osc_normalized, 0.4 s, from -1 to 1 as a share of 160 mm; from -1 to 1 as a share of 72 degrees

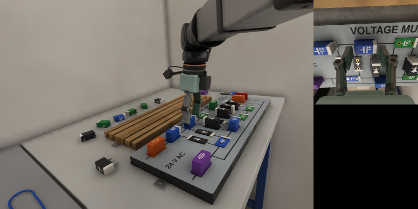R 530 -460 54, 9 0 -100, 0 -100 0, 54. Base. Camera 279 -12 256, 63 -72 -30, -77 -63 -9

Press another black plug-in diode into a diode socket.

[0.095, 0.344, 0.232, -0.112, 0.084, 0.183, -0.18, 0.000, 0.000, 0.000]
